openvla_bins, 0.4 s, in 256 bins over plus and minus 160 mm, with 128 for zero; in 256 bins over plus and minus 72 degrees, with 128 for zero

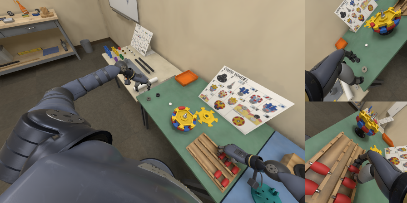R 415 323 605, 0 58 81, -57 -67 48, 19, tips 15 29 124, 24 63 125, 7 63 125, -10 41 63, -21 39 57. L -69 -85 730, 1 59 81, -97 21 -14, 61, tips 15 -9 125, 24 -85 126, 6 -85 126, -10 -40 66, -21 -39 59. Base. Camera 1520, 0 -58 -81

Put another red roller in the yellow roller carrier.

100 80 105 124 127 119 10 128 128 128 128 128 128 128 128 128 128 128 125 128 129 125 128 128 128 128 128 128 162 128 128 128 128 128 128 128 128 128 128 128 128 128 128 128 128 128 128
